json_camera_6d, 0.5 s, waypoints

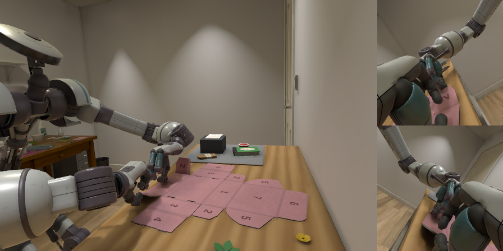R -142 212 748, 24 71 66, 24 -71 67, 2, tips 24 39 133, 28 70 136, 8 54 93. L -113 196 833, -14 90 -40, 30 43 85, 13, tips 24 -28 133, 28 -69 136, 9 -54 93. Base. Camera 351, -6 -99 -16
{"right": {"position": [-0.142, 0.212, 0.748], "rotation": [-0.942, 0.003, 0.337, 0.236, -0.707, 0.667], "gripper": 0.002, "thumb": [0.024, 0.039, 0.133], "index": [0.028, 0.070, 0.136], "middle": [0.008, 0.054, 0.093]}, "left": {"position": [-0.113, 0.196, 0.833], "rotation": [-0.944, 0.005, 0.329, 0.299, 0.427, 0.853], "gripper": 0.013, "thumb": [0.024, -0.028, 0.133], "index": [0.028, -0.069, 0.136], "middle": [0.009, -0.054, 0.093]}, "base": [0.000, 0.000, 0.000]}

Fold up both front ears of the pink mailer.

{"right": {"position": [-0.141, 0.223, 0.751], "rotation": [-0.942, 0.002, 0.336, 0.237, -0.707, 0.667], "gripper": 0.000, "thumb": [0.024, 0.043, 0.133], "index": [0.028, 0.065, 0.135], "middle": [0.008, 0.054, 0.093]}, "left": {"position": [-0.114, 0.208, 0.834], "rotation": [-0.944, 0.004, 0.329, 0.299, 0.426, 0.854], "gripper": 0.001, "thumb": [0.025, -0.037, 0.132], "index": [0.029, -0.061, 0.132], "middle": [0.009, -0.053, 0.089]}, "base": [0.000, 0.000, 0.000]}
